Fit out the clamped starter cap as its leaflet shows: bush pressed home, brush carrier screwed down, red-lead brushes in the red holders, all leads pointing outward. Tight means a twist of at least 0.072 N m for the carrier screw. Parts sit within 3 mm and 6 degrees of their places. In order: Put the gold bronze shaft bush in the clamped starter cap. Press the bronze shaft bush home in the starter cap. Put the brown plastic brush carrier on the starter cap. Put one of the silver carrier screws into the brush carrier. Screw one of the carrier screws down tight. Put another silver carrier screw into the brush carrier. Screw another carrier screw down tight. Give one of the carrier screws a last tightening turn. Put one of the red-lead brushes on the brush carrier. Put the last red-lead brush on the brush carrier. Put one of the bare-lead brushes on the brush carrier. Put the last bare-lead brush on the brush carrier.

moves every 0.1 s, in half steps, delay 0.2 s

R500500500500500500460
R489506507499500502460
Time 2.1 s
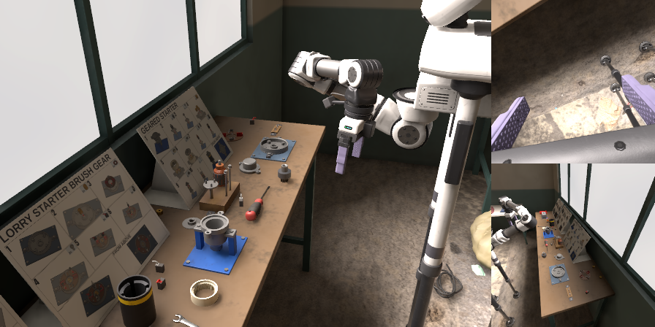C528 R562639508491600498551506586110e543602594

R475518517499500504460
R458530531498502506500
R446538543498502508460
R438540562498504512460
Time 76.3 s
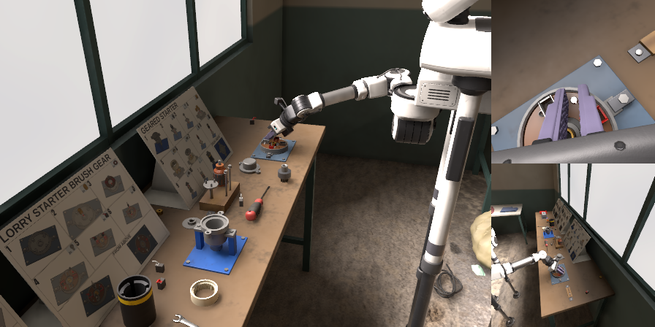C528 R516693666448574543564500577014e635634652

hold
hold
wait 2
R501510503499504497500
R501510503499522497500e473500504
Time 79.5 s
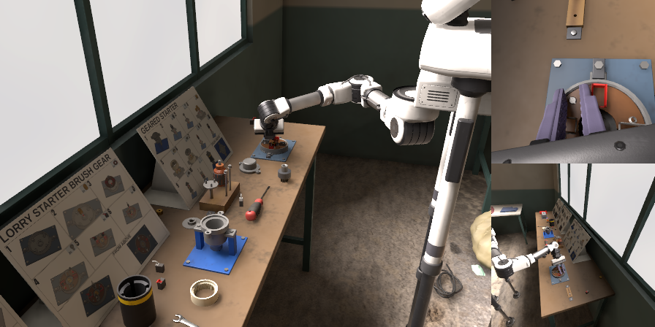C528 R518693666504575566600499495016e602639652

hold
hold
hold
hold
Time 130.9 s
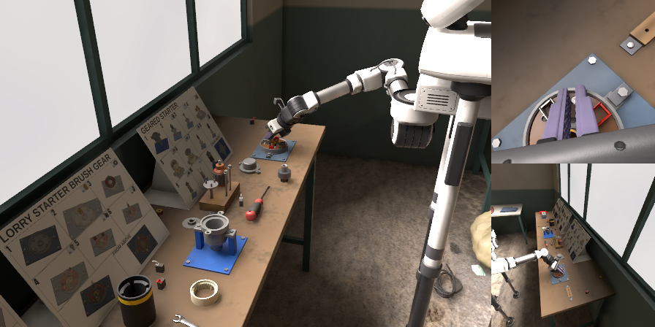C528 R516693666458575551577500564008e626625652

R501506503500552500500
R501506503500552500500
R501506503499552502500
R502506501499554502500
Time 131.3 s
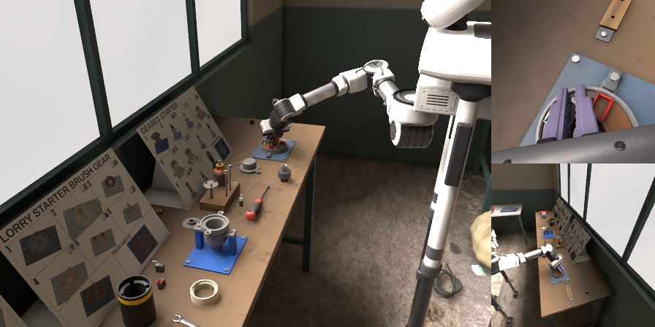C528 R516693666480575563595499531008e613626652

R500506500500542500500
R500506500500522500500
hold
hold
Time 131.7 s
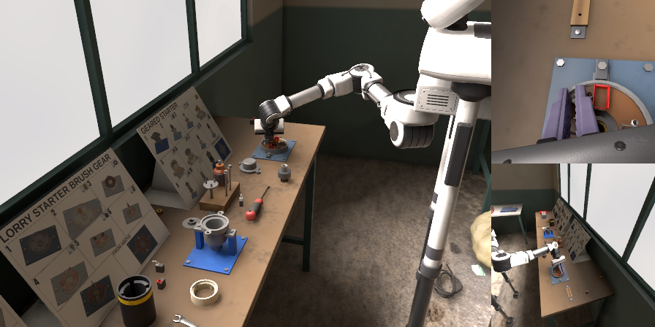C528 R517693666501575566600499499008e600629651

R500502500500500500500
hold
hold
hold
R500500500
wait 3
R500500500500500500510
hold
hold
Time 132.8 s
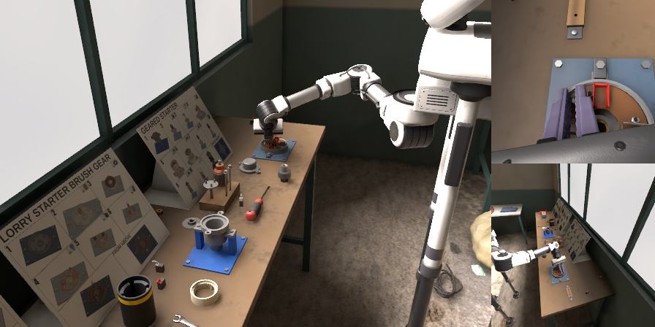C528 R517693666505575566600499494008e600629651

hold
hold
R496498501
R493490502499500502500
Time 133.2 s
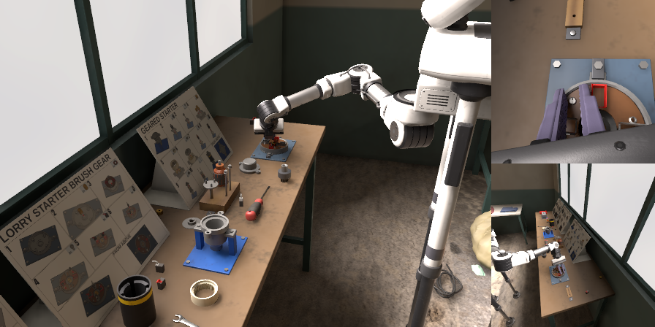C528 R518693666505575566600498494016e600629651

R493480502
R496474501
R500482500
hold
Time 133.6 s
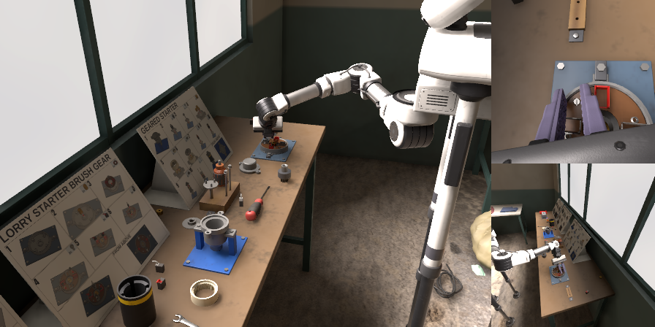C528 R517691667505575566600499494018e600628651

R500498500
hold
R500500500500500500496
R499502502500484500500
R497506501500458500500
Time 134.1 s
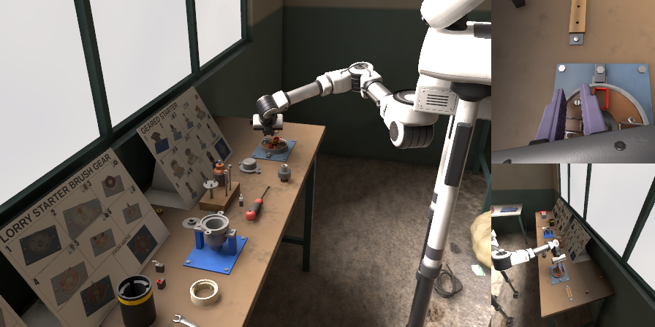C528 R517689667505575566600499494018e600626651

R497506501499440502500
R497508501499434502500
R497508501500432500500
R498508499500432500500
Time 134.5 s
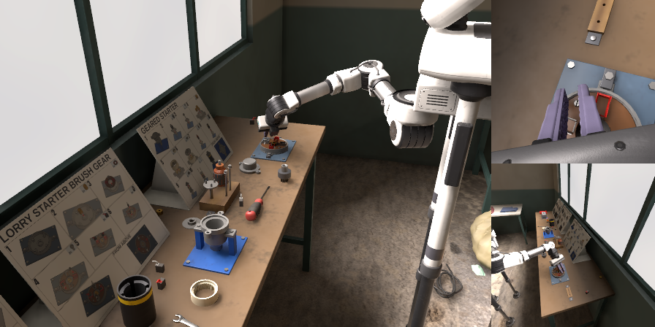C528 R516690667483575564597500525014e609625652

R497508497499436502500
R499510496499442502500e571498494
R499514496499458502500
R501516498499480502500
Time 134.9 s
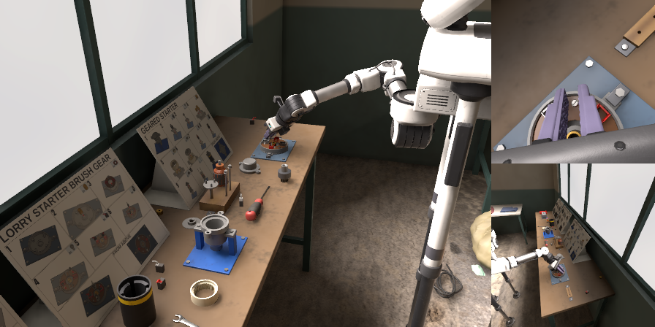C528 R516692666456575549575500566014e627626652

R500514500
hold
hold
R499510502499500497486
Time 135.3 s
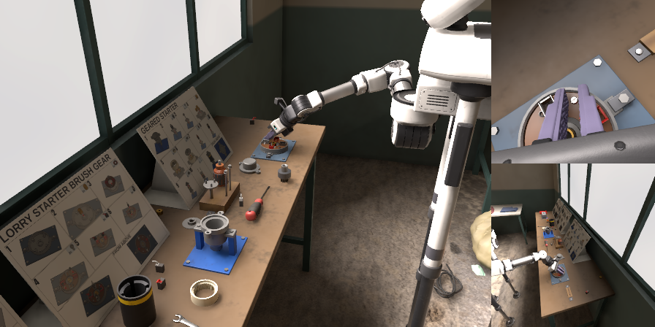C528 R516693666448574543565501576014e633626652

hold
hold
hold
hold
hold
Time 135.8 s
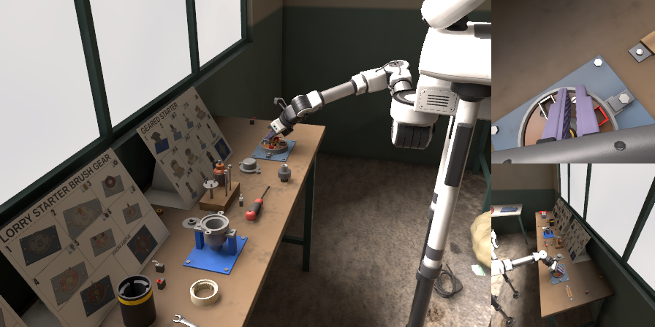C528 R516693666448574543564501577008e633626652

R501510503498506499500
R501508504498524499500
R501508504499544497500
R501506504499554497500
R501506504498554499500e429506504
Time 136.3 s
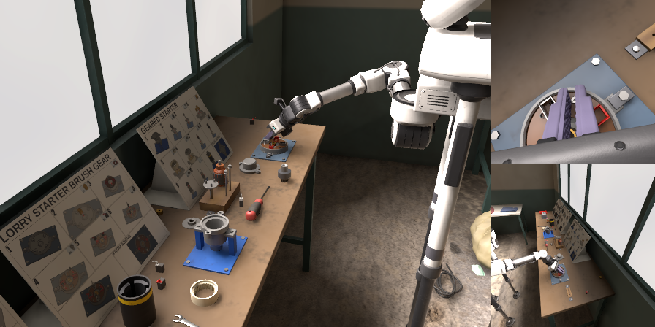C528 R516693666453574547571501570008e631627652

R501506504498552499500
R501506503500552500500
R501506503500554500500
R501506503500554500500
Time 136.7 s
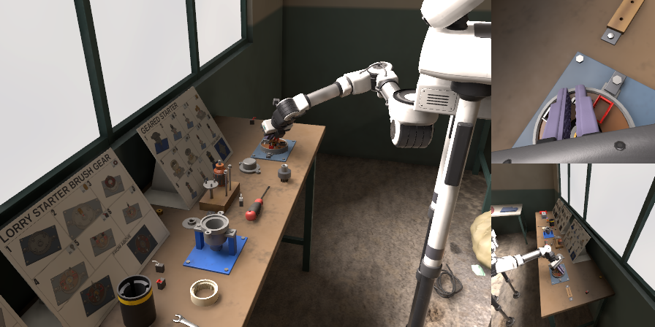C528 R516693666474575561592500539008e618627653

R502506501500552500500
R502506501500548500500
R501506498499530502500
R499506497499512502500
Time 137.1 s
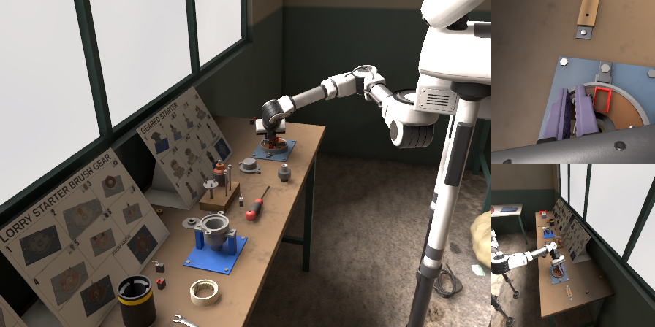C528 R517693667499575566600499503008e604630652

R498506499
hold
R500502500500500500500
hold
hold
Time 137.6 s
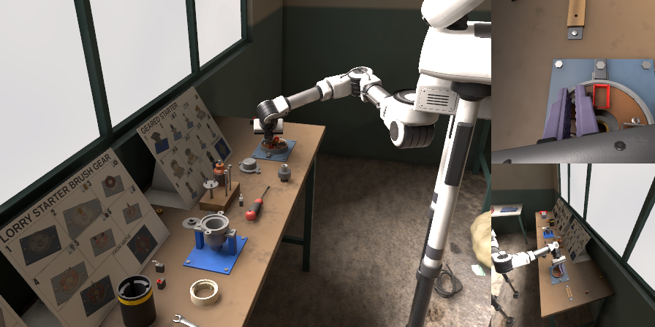C528 R517693667504575566600499495008e600631651

hold
R500500500
hold
hold
hold
R500500500500500500510
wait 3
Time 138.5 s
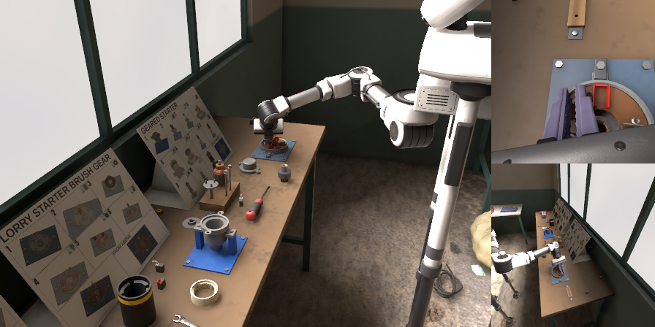C528 R517693667504575566600499495008e601631651

hold
R496496501
R496490501499502502500
R494480500
R497476501
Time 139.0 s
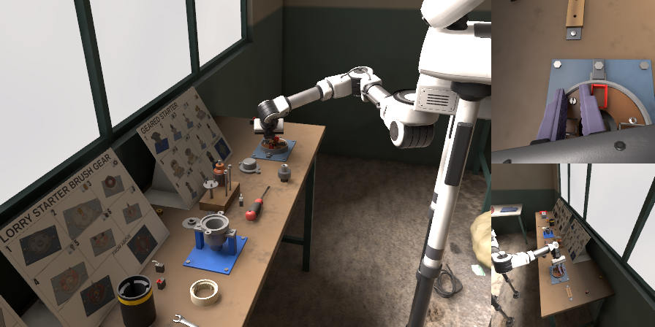C528 R518693666504575566600499495016e601631651

R500482500
hold
hold
hold
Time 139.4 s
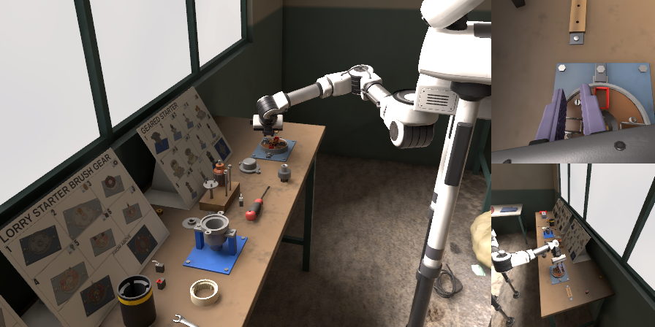C528 R517689667504575566600500494018e601629651

R494492519500496500526
R486482542501490498500
R481472563501488498500
R476466579500486500500
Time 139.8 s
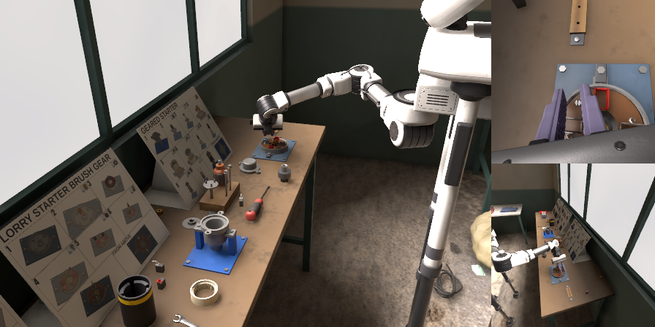C528 R516689668504575566600500495018e601629651

R471464596501488503500
R467468607501492503500
R466482609501494503500
R469496601499494502500
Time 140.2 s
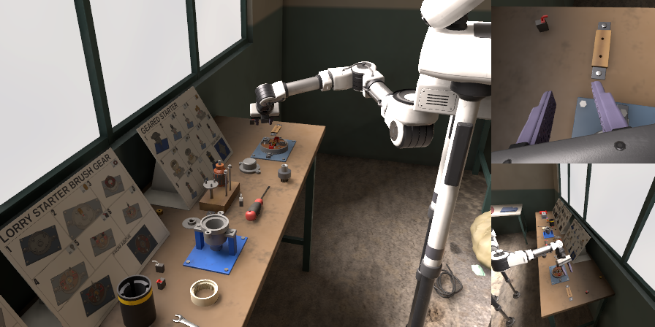C528 R511682684498575566600499504044e602626651

R473508590498494499500
R474512578498494499500
R479514565498494499500
R485510552497494501500
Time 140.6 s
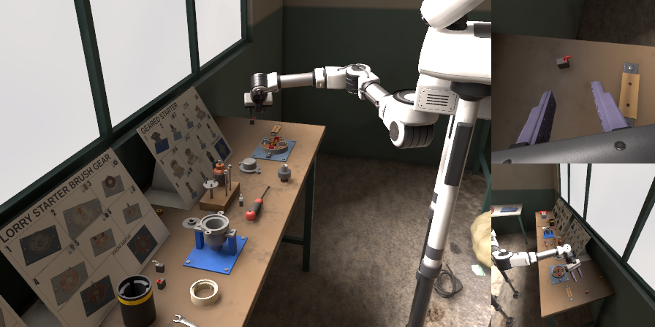C528 R505680705495576565600500508044e597629650

R490508530
hold
hold
hold
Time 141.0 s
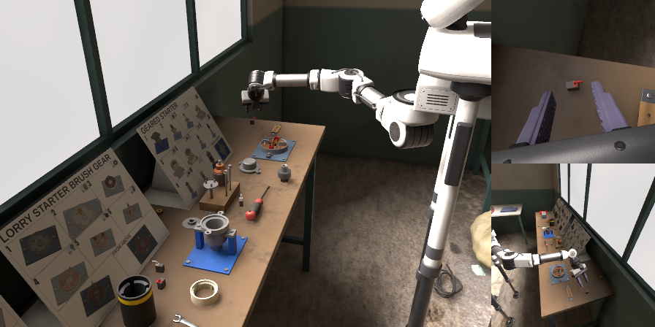C528 R502683716493577563599500511044e591632649

R498526508500506500500
R492550516500510500500
R490562518500510500500
R494554517
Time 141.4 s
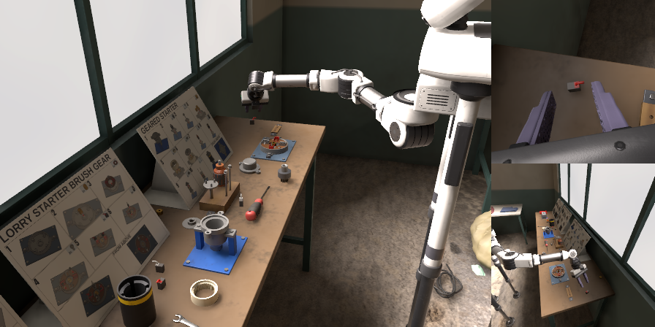C528 R501684717494577564600500510044e590633649

R498544512
R501532511
R500518506
R499506502
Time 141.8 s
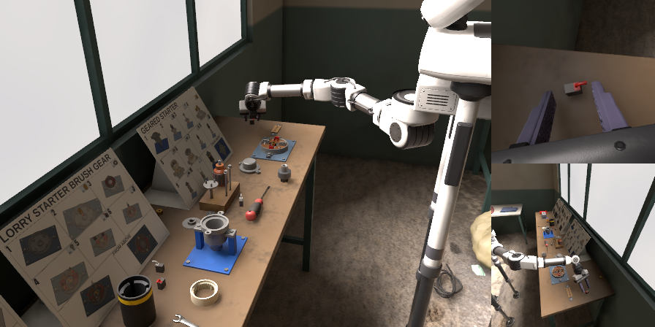C528 R500696720497577564600500505044e585640647

hold
hold
R500500500500502500495
hold
hold
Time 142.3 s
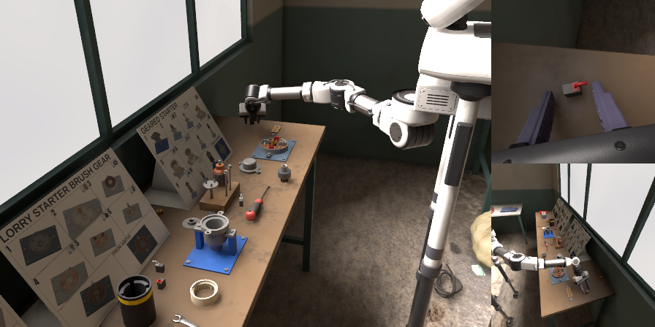C528 R500698721496577564600500505044e584641647

hold
R500500500500500500495
hold
R500500500500500500495
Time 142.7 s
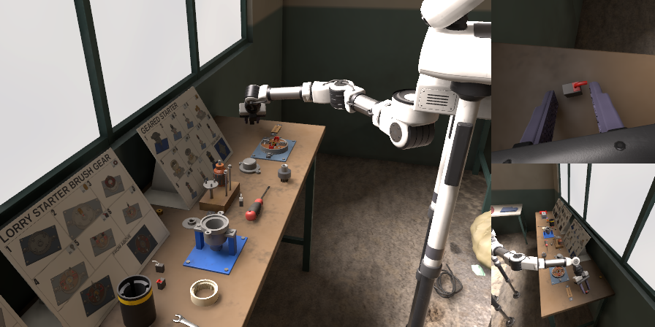C528 R500698721497577564600500504039e584641646

hold
R500500500500500500495
hold
R500500500500500500495
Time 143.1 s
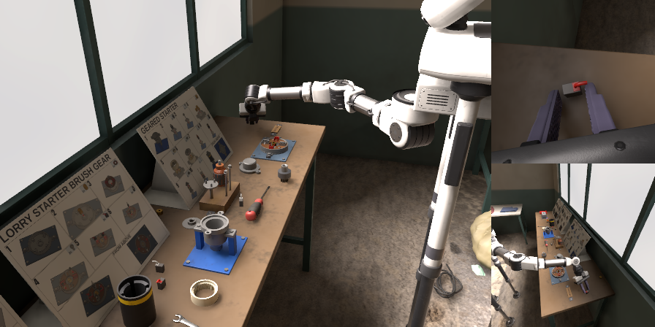C528 R500698721497577564600500504029e584641646

hold
R500500500500500500495
hold
R500496500500500500495
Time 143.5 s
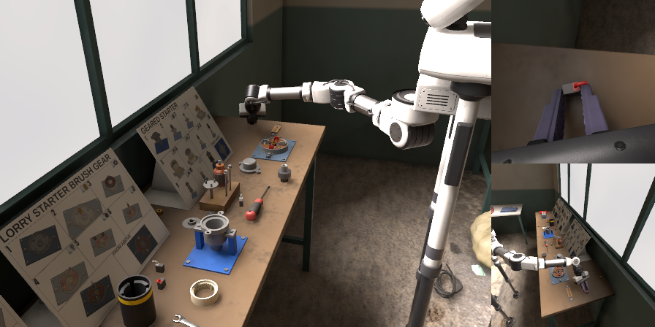C528 R500698721497577564600500504020e584641646

R501480498500498500504
R502460492
R513444479498492499500
R528438467494482498500
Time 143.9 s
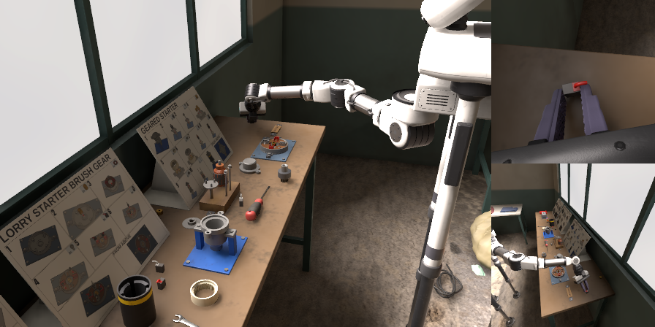C528 R500696721497577564600500505019e584640647

R544438449493468496500
R553442429489456494500
R552456406489446494500
R544470390489438494500
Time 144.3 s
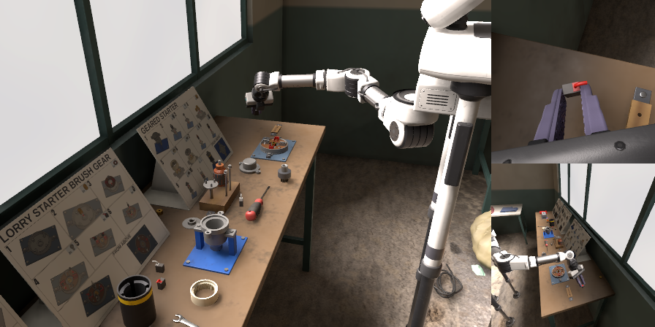C528 R507683712487579560598499522019e597632651

R532490382491432495500
R524504382493430496500
R522520389496434499500
R522528400499438504500
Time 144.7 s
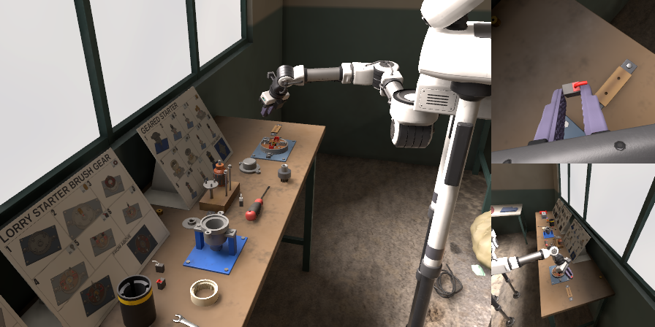C528 R515677689466583545578498562019e622626653

R526530416499446508500
R531526432503452511500
R533522450504460512500
R533518464503470511500
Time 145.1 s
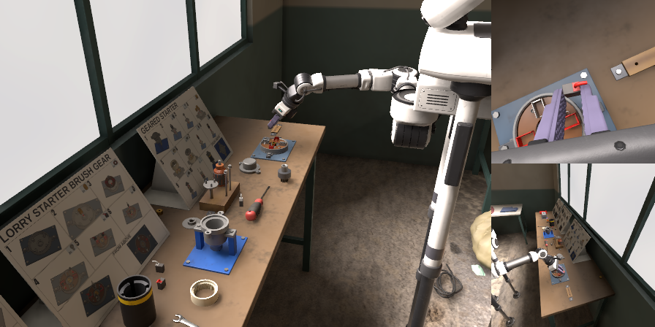C528 R520682670448581528547500588019e639632651

R521512480502484507500
R509506492501494503500
hold
hold
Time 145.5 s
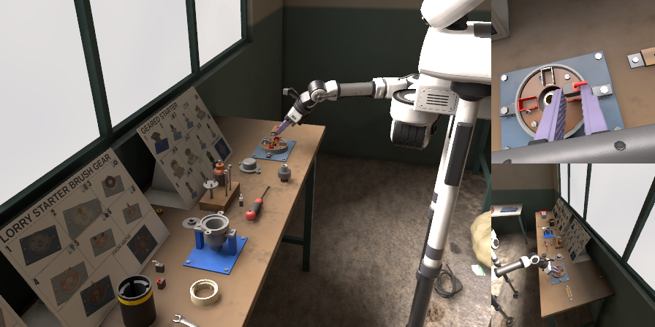C528 R526685664439576520530500595019e652638648

R498506499
R497512497
R497516497497502501500
R499516497
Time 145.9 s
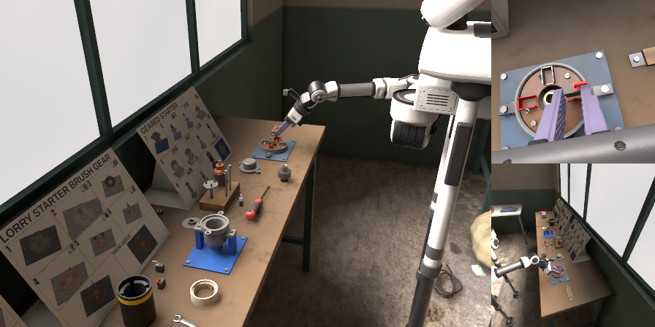C528 R526686664439577519530500595019e652639648

R499514502500500500500
R501512503
R501512503
R499514502
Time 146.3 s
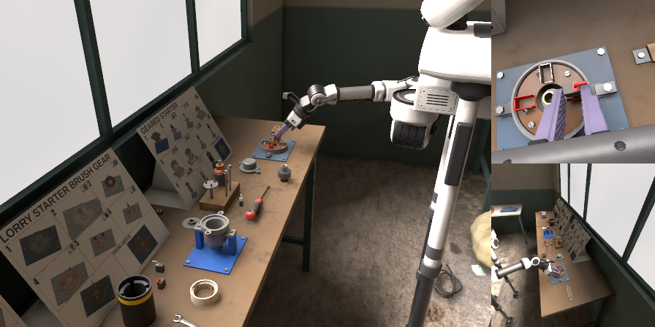C528 R525689663439577519530500595019e652641648

hold
R498502499
hold
hold
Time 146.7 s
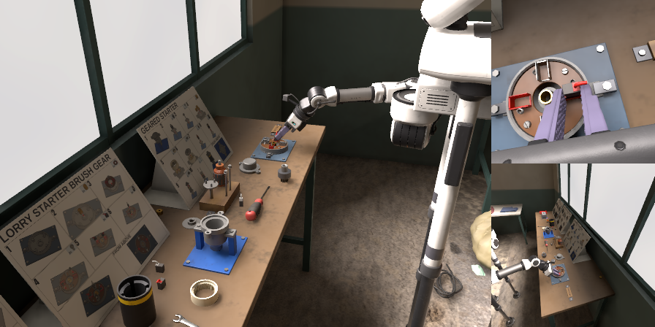C528 R525691663439577519530500595019e652642648

R500500500500500500510
R500500500500500500509
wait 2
R504494499
R511486497
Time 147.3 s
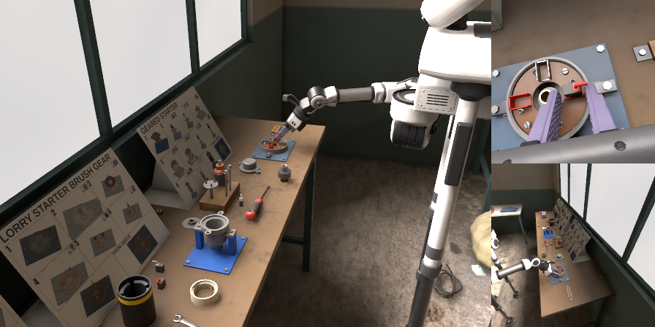C528 R525691663439577519530500595029e652642648

R521474494
R527466490
R524470491
R512484496
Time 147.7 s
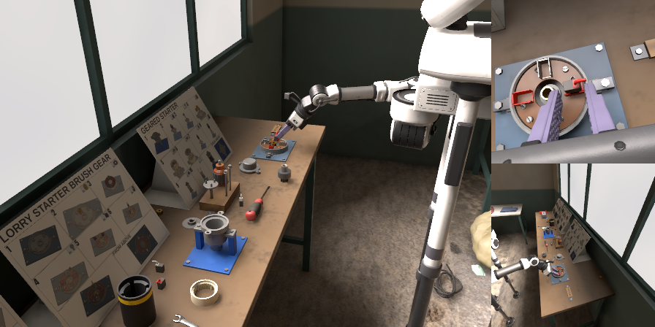C528 R528688663439577519530500595028e654640647

hold
R500500500
hold
R507494498
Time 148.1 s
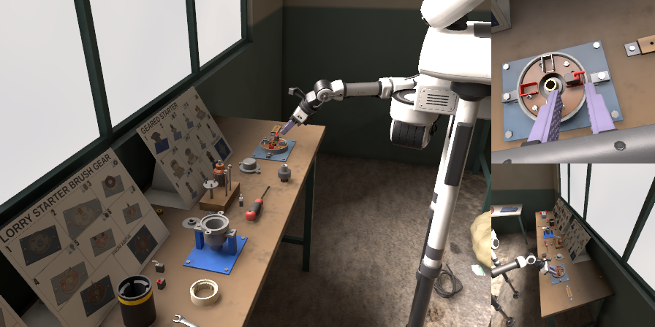C528 R531684662439577519530500595028e657638645

R516484495
R526472492
R531466489
R533466490
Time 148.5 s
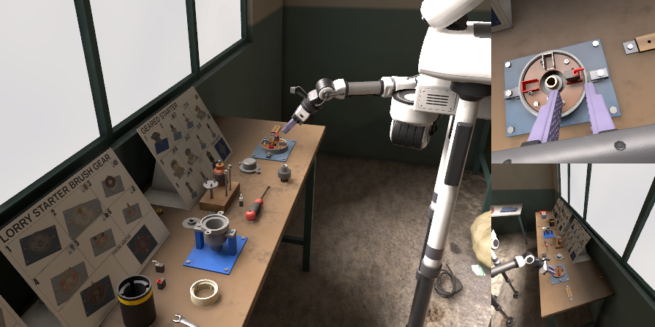C528 R533682661439577519530500595028e659637645

R530468491
R521476492
R509488497
R502498501
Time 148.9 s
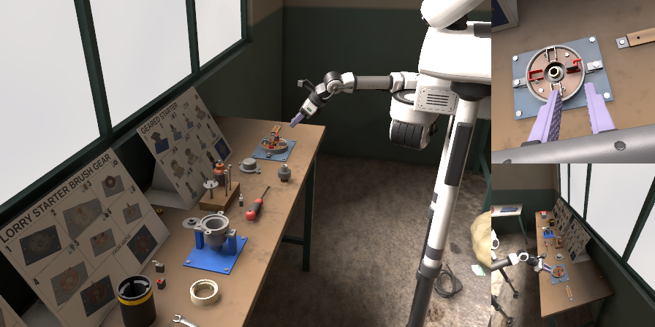C528 R540675659439577519530500595028e665634641

hold
hold
B501501500
R500500500 B502505501
B504511503
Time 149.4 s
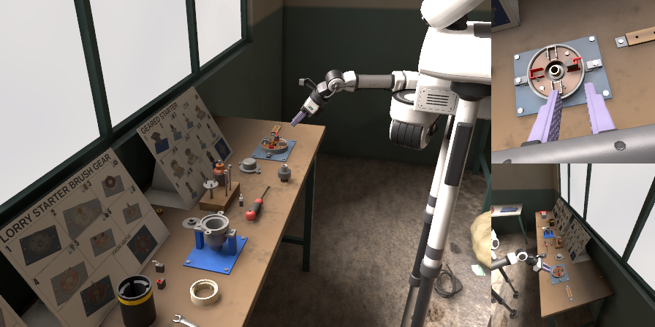C528 R540674659439577519530500595028e666633640

B507518504
B509523505
B511528506
B513533507
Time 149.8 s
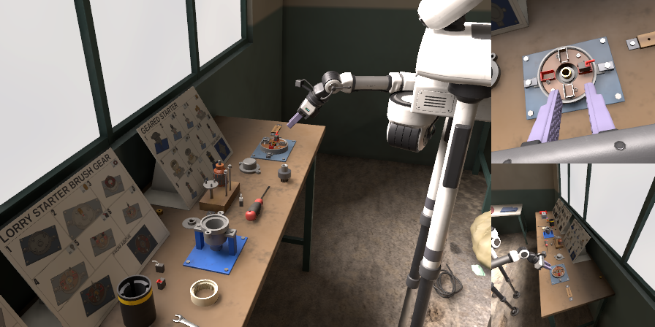C528 R535674654439577519530500596028e663633637

B515537508
B516539508
B516541509
B517543509
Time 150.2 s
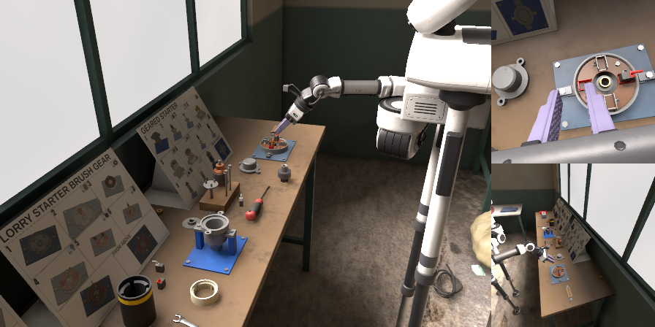C528 R522674640438577517527500596028e651633627

B517544510
B517543510
B517542509
B516540508
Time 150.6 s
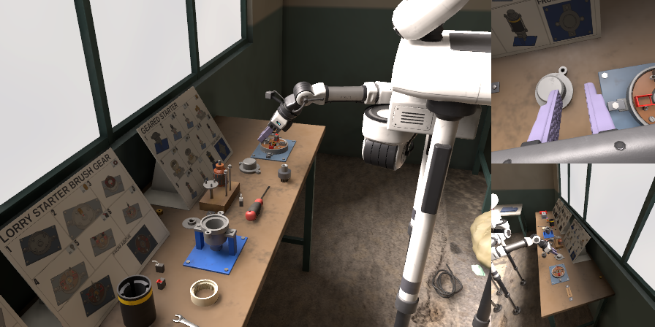C528 R506674622438577516525500597028e635633612

B515537508
B513533508
B511529506
B509524505
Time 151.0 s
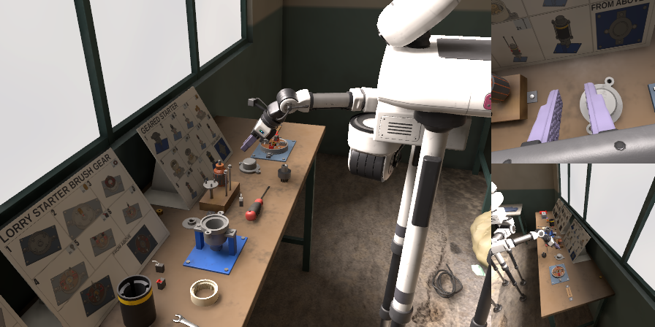C528 R491674605437577514522500597028e620633598

B508519504
B506513503
B503507502
hold
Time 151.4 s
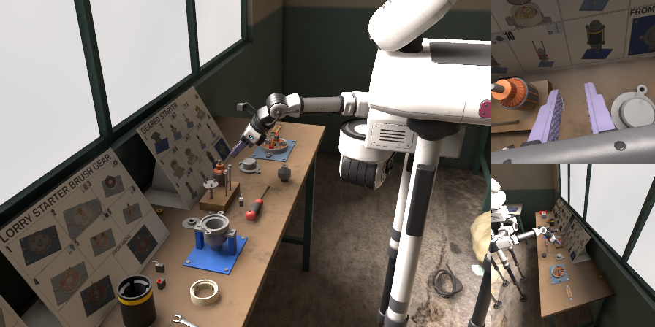C528 R483674595437577513521500598028e611633589

hold
hold
hold
hold
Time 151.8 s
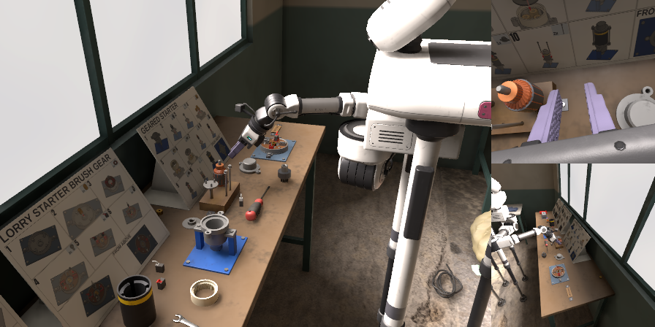C528 R482674594437577513521500598028e610633588

R489484488496500507516
R478466476489502515500
R466450462484502524500
R459442451480502529500
R450436433480502529500
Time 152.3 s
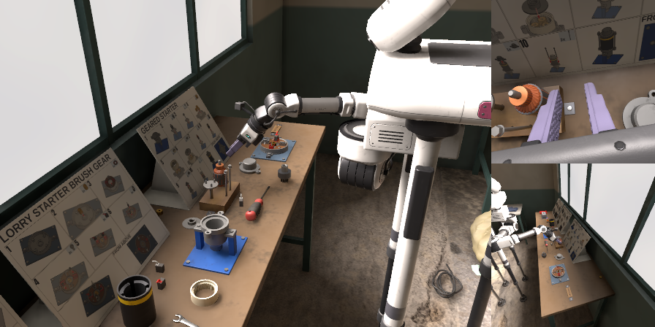C528 R480671592433574511521505598029e609634588

R445436417481504525500
R443446404486504517500
R446460396488504511500
R450474391492506504500
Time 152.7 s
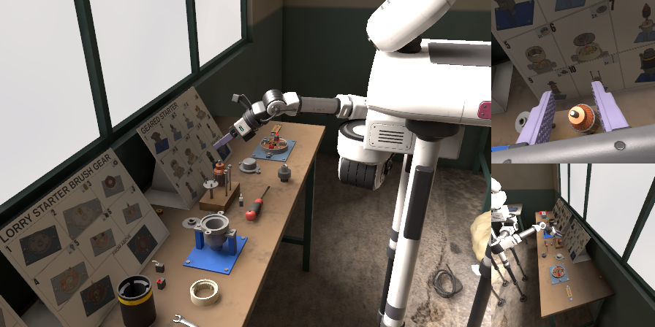C528 R470658578420561503521523595044e605638590

R453486386496506499500
R458496383500504494500e384450514
R462506384501504492500e373444502
R466512386504506489500
